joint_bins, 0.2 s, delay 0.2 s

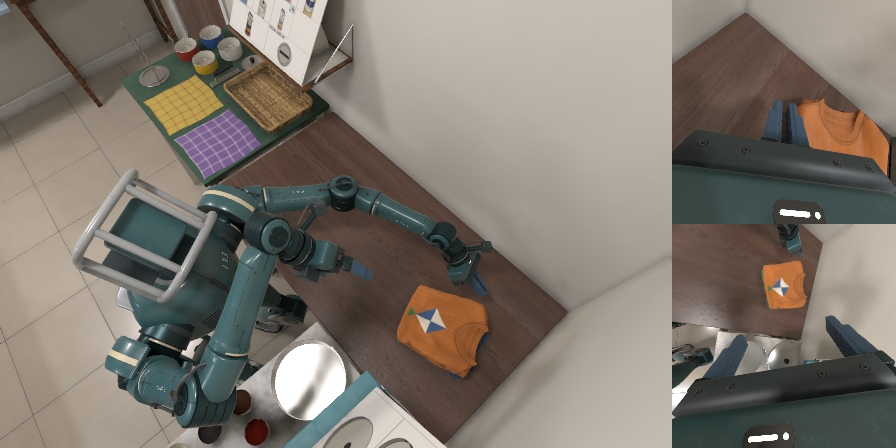R joints 130 2 -72 73 -86 101 165, 428 76 421, 55 15 -82, 83 -3 55, 110. L joints 84 32 -83 45 -84 40 2, 768 266 89, 72 -31 -63, -20 -95 24, 8. Torso joints 252. Base. Camera 542 -180 1143, -20 44 -88, 94 33 -5

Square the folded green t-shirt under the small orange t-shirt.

128 128 128 128 128 128 128 255 126 126 130 124 132 130 121 20 128 128 128 128
